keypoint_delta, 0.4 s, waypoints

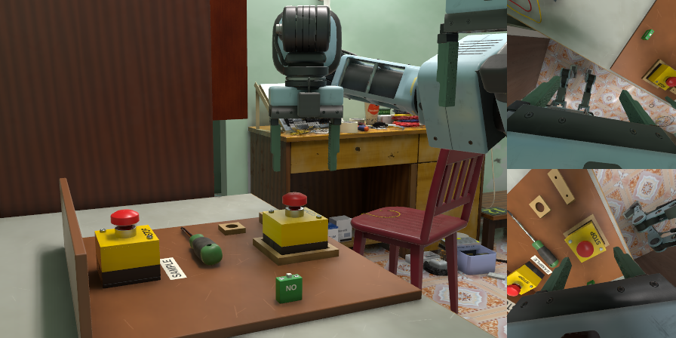R 80 153 852, 0 100 0, 100 0 6, 79. L 267 37 600, 0 100 0, -61 0 79, 110. Base. Camera 312, 0 19 98, 100 1 0

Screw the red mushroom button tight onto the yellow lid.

R520469504469499498531499501 L500500500 B500500500
